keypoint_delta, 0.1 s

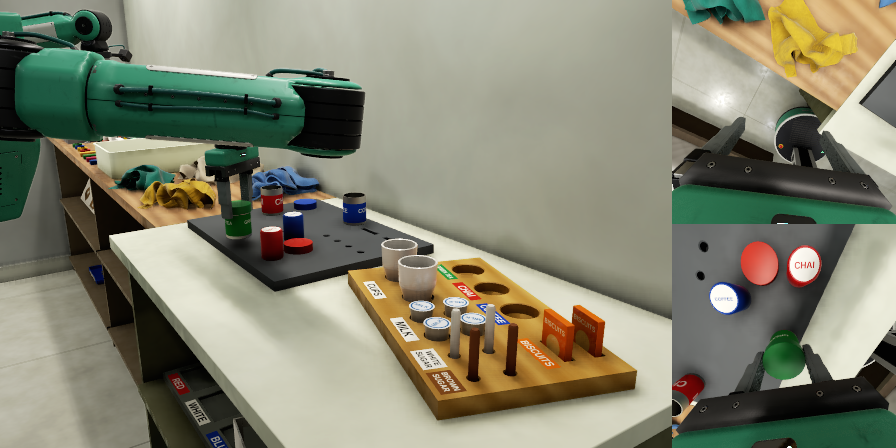R -199 288 1117, 1 100 0, -46 1 -89, 54. L -564 138 1443, 0 100 0, 79 0 -62, 110. Base. Camera 378, -1 28 96, 100 2 0

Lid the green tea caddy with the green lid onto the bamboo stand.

R500490500495501491504501508 L499500499500499501500499501 B500500500
